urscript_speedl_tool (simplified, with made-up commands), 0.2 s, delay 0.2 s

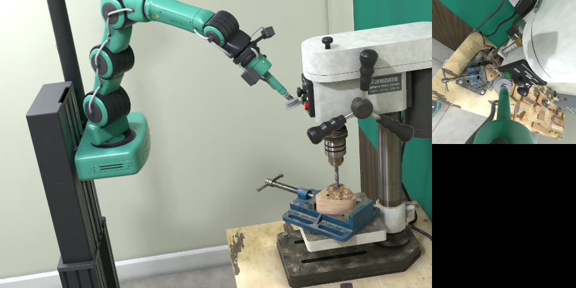R 128 668 1601, 62 77 -15, 52 -55 -65, 40. Camera 1094, -5 42 91, 99 12 0

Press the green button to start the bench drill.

speedl(in_tool([-0.042, -0.020, -0.050, 0.00, 0.00, 0.00]), a=5)
rq_move(0)
